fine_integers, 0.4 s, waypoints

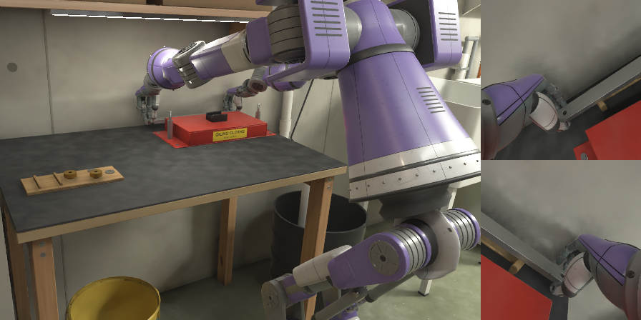R 784 -141 19, 29 -4 -96, 96 5 28, 28, tips 16 18 124, 24 71 125, 5 52 121, -10 40 67. L 759 206 34, 5 0 -100, -100 -2 -5, 25, tips 15 -26 125, 24 -66 125, 6 -66 125, -10 -41 61. Base. Camera -628 776 433, 77 -53 -34, -55 -83 7
78382,-14124,1903,19963,20923,2445,2845,1553,1802,12406,2391,7127,12511,539,5166,12101,-977,4025,6662,75852,20645,3378,-22197,21724,-537,2455,1534,-2622,12465,2402,-6587,12527,633,-6567,12547,-981,-4119,6120,0,0,0

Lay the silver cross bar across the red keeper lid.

78908,-14110,1378,19914,20878,2426,3556,1520,3275,12283,2381,7430,12610,1024,9186,12314,-978,4100,6617,76450,20736,2783,-22242,21766,-460,957,1530,-3260,12314,2364,-6269,12456,619,-6236,12445,-978,-4126,6116,0,0,0
